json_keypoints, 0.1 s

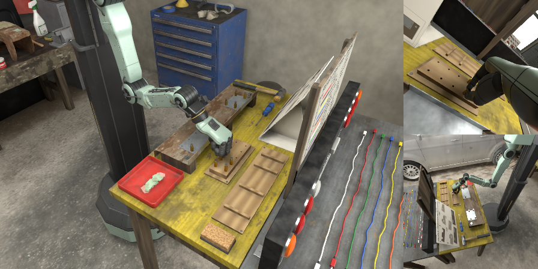R 596 130 862, 6 3 -100, 94 35 7, 0, tips 19 43 148, 22 65 150, 8 52 83, -13 48 73. Base. Camera 1221 -414 1628, -63 46 -63, 60 80 -1
{"arm": {"points": [588.2, 126.9, 982.0, 586.6, 126.7, 861.6, 605.3, 133.6, 863.0], "thumb": [18.8, 43.1, 148.2], "index": [22.0, 65.2, 149.5], "middle": [7.8, 51.7, 82.6], "ring": [-13.2, 48.5, 73.3]}, "base": [0.0, 0.0, 0.000]}

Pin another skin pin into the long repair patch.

{"arm": {"points": [587.5, 126.6, 980.9, 585.7, 126.3, 860.5, 604.4, 133.2, 861.8], "thumb": [21.5, 61.6, 141.9], "index": [25.0, 46.5, 141.6], "middle": [7.8, 51.9, 79.7], "ring": [-13.2, 49.5, 70.9]}, "base": [-0.1, 0.0, 0.000]}
